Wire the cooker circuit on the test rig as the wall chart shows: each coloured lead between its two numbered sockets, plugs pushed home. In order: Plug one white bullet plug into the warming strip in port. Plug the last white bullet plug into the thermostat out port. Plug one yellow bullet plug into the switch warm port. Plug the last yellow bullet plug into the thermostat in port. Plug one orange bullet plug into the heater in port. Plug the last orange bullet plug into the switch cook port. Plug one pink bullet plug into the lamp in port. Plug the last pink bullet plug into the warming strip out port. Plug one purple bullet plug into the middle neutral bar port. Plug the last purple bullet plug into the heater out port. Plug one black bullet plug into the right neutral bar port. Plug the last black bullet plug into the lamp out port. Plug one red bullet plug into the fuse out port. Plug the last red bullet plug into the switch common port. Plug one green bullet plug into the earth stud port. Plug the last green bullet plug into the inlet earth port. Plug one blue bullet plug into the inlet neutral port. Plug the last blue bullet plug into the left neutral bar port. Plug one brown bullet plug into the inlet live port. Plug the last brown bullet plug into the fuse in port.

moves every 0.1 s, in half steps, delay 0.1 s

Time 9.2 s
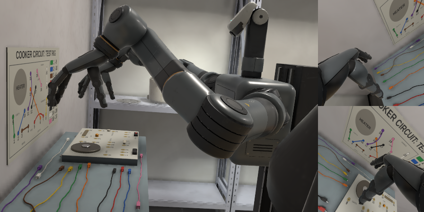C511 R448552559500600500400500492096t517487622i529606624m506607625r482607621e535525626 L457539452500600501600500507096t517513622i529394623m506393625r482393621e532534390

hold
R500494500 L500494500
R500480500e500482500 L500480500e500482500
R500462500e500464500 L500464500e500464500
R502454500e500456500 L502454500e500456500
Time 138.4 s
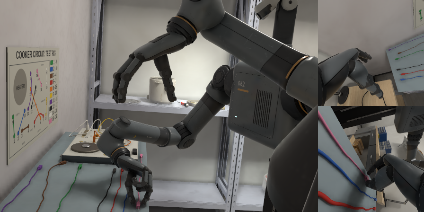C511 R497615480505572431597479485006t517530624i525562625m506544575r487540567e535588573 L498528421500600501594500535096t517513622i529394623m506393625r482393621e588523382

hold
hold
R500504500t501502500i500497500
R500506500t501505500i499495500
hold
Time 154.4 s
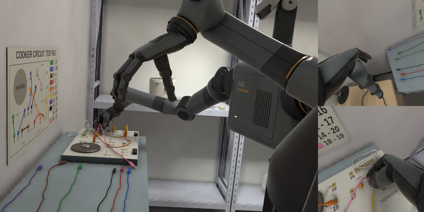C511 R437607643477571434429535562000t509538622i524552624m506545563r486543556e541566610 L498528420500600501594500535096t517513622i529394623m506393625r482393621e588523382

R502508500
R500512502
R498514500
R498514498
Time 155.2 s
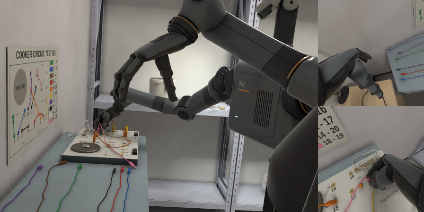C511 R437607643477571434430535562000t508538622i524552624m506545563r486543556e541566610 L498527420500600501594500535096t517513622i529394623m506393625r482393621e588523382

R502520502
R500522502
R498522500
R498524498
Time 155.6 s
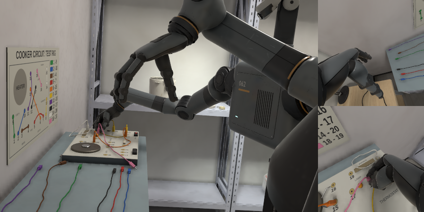C511 R437607643477571434430535562000t508538622i524551624m506545563r486543556e540566609 L499527420499600501594500535096t517513622i529394623m506393625r482393621e588523382

R499524496
R501526496
R502528498
hold
R502530500
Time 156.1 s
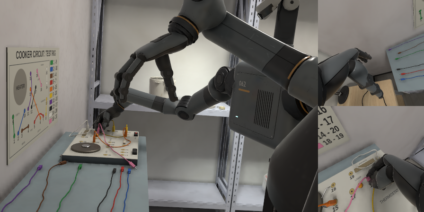C511 R437607643476571434430534562000t508538622i524551624m506545563r486543556e540566609 L499527420499600501594500535096t517513622i529394623m506393625r482393621e588523382

R500530500
hold
hold
R500522498
R502516498
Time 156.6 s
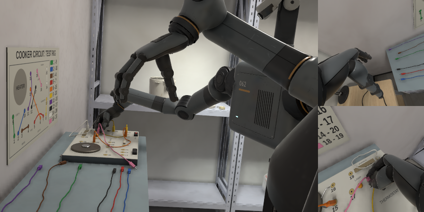C511 R437608643476571434430534562000t508537622i524551623m506545563r486543556e540566609 L499527420499600501594500535096t517513622i529394623m506393625r482393621e588523382

R502512500
R502508500
hold
R502508500
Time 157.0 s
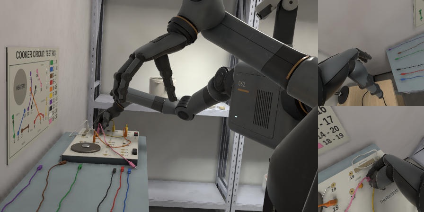C511 R437607643477572434430535562000t508538622i524551624m506545563r486543556e541566610 L498528420500600501594500535096t517513622i529394623m506393625r482393621e588523382

hold
hold
R500502500
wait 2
R500502502
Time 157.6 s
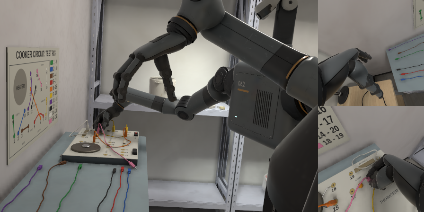C511 R437607643478572434430535562000t508538622i524551624m506545563r486543556e541566610 L498527421500600501594500535096t517513622i529394623m506393625r482393621e588523382

R500500500
hold
hold
hold
hold
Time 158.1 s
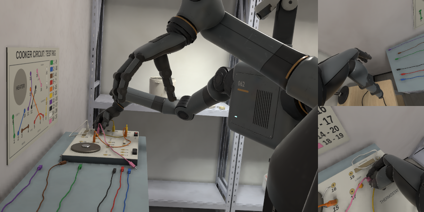C511 R437607643478572434430535562000t508538622i524551624m506545563r486543556e541566610 L498527421500600501594500535096t517513622i529394623m506393625r482393621e588523382

R502506502t510518494i499486493m500499503r500499503
R502508502t507503499i500501499m500500506r500499505
R502508500t506494501i501510501m500499509r500497507
Rt506493501i501511501m500500506r500498507
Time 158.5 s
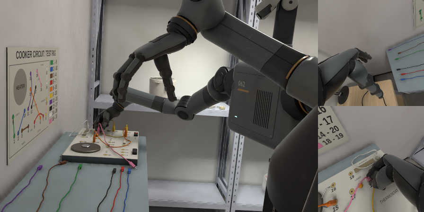C511 R437607643477572434430535562000t509537622i524553624m506544566r487542559e541566610 L498527420500600501594500535096t517513622i529394623m506393625r482393621e588523382

R500504500t508493501i501509501m500500506r500499505
Rt505496501i500504501m500500505
Rt502499500i500499500
Ri500498500r500500501
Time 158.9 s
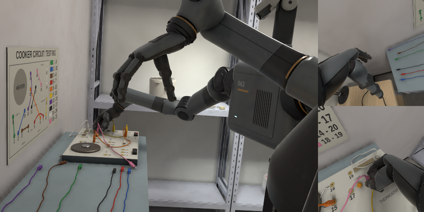C511 R437608643478572434430535562008t518529623i525564625m506544575r487540566e541567610 L498528421500600501594500535096t517513622i529394623m506393625r482393621e588523382

Rt499501500
R500498500
R500492500
R500486500m500500499
R500484500
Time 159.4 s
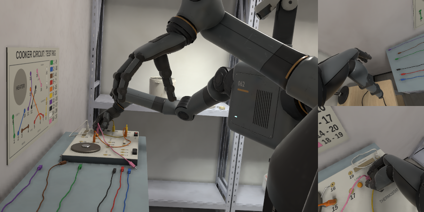C511 R437608643478572434430535562007t517530624i525562625m506544577r487540567e541567610 L498527421500600501594500535096t517513622i529394623m506393625r482393621e588523382

R500486500m500500499
R500490500m500500499
hold
R500500500
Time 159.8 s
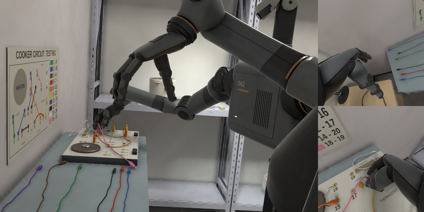C511 R437605643477572434430535562007t517530624i525562625m506544575r487540567e541566610 L498527421500600501594500535096t517513622i529394623m506393625r482393621e588523382

hold
hold
R502494498507498505500
R504490497515498510500
R504490497524498513500
